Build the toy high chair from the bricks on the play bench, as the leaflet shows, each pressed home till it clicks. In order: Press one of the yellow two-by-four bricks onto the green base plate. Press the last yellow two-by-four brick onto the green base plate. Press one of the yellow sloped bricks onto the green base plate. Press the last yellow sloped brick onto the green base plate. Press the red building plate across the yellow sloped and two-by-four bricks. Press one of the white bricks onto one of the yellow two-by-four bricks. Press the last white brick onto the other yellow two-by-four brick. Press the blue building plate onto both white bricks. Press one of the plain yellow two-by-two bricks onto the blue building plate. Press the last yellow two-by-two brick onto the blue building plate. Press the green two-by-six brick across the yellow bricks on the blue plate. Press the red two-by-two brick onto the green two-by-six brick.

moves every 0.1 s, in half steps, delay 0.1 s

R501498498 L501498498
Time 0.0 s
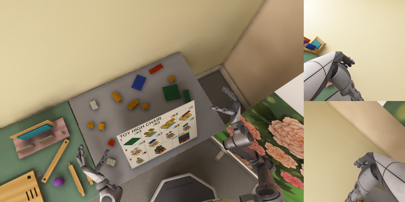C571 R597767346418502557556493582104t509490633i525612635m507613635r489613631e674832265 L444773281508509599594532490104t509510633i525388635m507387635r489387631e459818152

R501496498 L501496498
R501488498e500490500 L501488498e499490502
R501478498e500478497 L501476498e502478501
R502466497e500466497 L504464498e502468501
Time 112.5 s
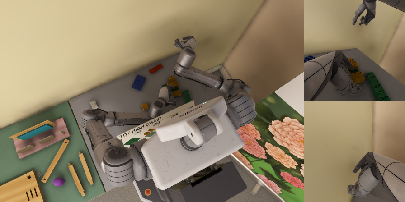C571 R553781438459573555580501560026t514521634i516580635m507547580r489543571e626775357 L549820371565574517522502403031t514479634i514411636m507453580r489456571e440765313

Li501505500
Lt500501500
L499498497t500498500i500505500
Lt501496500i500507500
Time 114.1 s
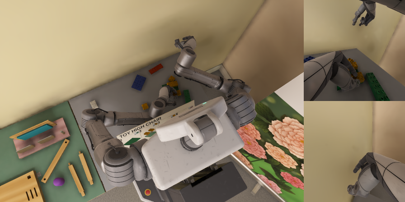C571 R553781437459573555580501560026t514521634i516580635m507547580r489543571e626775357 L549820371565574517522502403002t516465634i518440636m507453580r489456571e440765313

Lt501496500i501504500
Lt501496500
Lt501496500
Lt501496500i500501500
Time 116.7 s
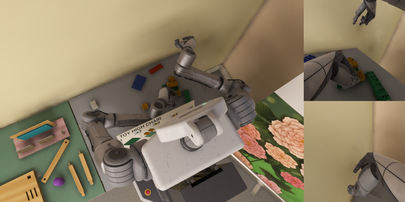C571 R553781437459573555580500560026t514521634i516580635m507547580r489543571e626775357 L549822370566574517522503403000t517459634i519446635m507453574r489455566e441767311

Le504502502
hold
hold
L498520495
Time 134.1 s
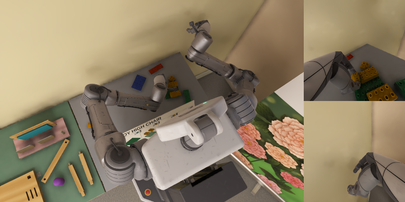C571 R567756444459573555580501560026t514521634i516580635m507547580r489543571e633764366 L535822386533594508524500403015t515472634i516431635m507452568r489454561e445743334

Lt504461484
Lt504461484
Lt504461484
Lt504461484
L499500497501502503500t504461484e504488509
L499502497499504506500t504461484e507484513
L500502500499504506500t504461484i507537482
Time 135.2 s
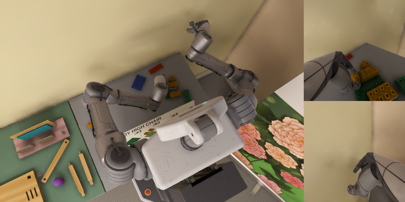C571 R567756444459573555580501560026t514521634i516580635m507547580r489543571e633765366 L535823386530595507522501402014t515472634i517431635m507452568r489454561e446742336

L499500497t505461484
L504500497t505461484
Lt505461484
L501498498t505461484
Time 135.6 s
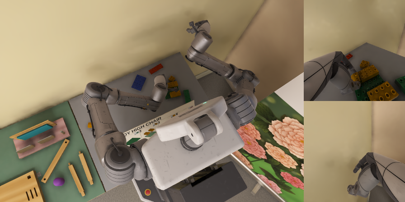C571 R567756444459573555580501560026t514521634i516580635m507547580r489543571e633764366 L535823386530595507522501402014t515472634i517431635m507452568r489454561e446742336

L500498500t505461484
L499500502t505461484
L497500501t505461484
L496498498t505461484
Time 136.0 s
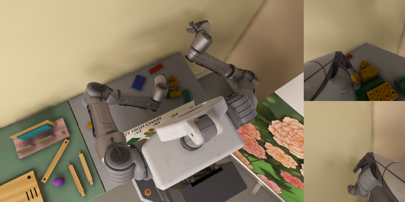C571 R567756444459573555580501560026t514521634i516580635m507547580r489543571e633764366 L535824386530595507522501402014t515472634i517431635m507452568r489454561e447742336

L496498496t505461484
Lt505461484
L498500495t505461484
L500502496t505461484
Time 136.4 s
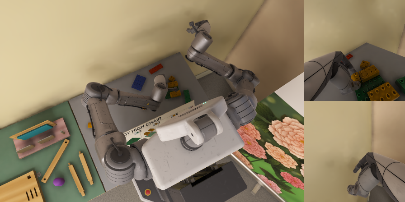C571 R567756444459573555580501560026t514521634i516580635m507547580r489543571e633765366 L534823386530595507522501402014t515472634i517431635m507452568r489454561e446742336

L502506496t505461484
L503510499t505462484
L501516498t505462484
L502520496t505461484
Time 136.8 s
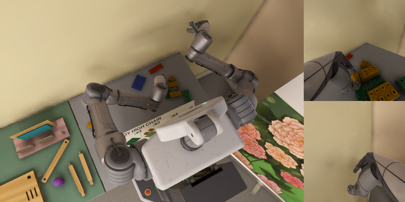C571 R567755444459573555580500560026t514521634i516580635m507547580r489543571e633764366 L534824386530595507522501402014t515472634i517431635m507452568r489454561e446742335

L501524498t504462485
L501526498t504462485
Lt504462485
Lt504462485
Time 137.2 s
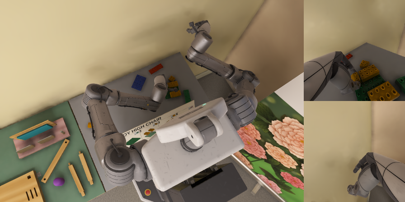C571 R567755443459573555580500560026t514521634i516580635m507547580r489543571e633764366 L535824386530595508522501402014t515472633i517431635m507452568r489454561e446743335

Lt504462485
L502522496t504462485
L502510496t504462485e504500502
L502498496t504462485e502492505
L502492496t504462485
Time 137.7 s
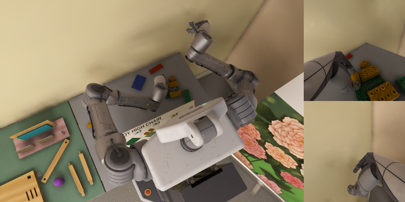C571 R567756444459573555580501560026t514521634i516580635m507547580r489543571e633765366 L534824386530595507522501402014t515472633i517431635m507452568r489454561e446743335

L502488496t504462484
L500486496t504461484
Lt504461484
L499496497t504461484
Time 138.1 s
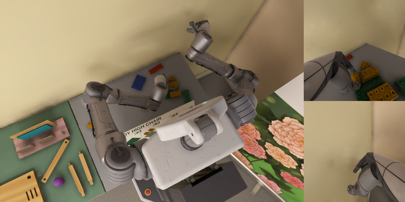C571 R567755444459573555580501560026t514521634i516580635m507547580r489543571e633765366 L535822386530595507522501402015t515472634i517431635m507452568r489454561e446741336

Lt504461484
Lt504461484
Lt504461484
Lt504461484
Lt504461484
Lt504461484
Lt504461484
Lt504461484
L499500497503494499500t504461484
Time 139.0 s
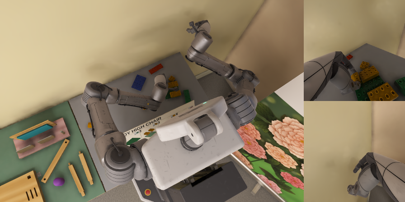C571 R567756444459573555580501560026t514521634i516580635m507547580r489543571e633764366 L535822386530595507522501402015t515472634i517431635m507452568r489454561e446741336

L499504497505488498500t504461484
L502506496504492500500t504461484
L503504499t504461484
L501502498t504461484
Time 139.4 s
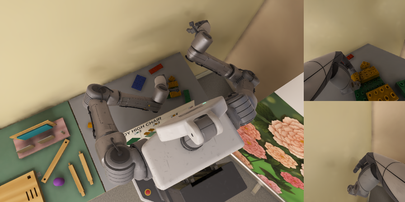C571 R567756444459573555580501560026t514521634i516580635m507547580r489543571e633764366 L535823386530595511527503404015t515472634i517431635m507452568r489454561e447744335

L501502498t504461484
L501502498t504461484
Lt504461484
Lt504461484
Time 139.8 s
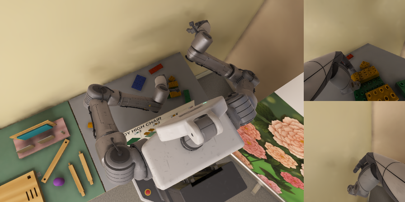C571 R567756444459573555580501560026t514521634i516580635m507547580r489543571e633764366 L535824387530595511527503404015t515472634i517431635m507452568r489454561e448745335

L498498499t504461484
Lt504461484
L496498498t504461484
Lt504461484
L497500496t504461484
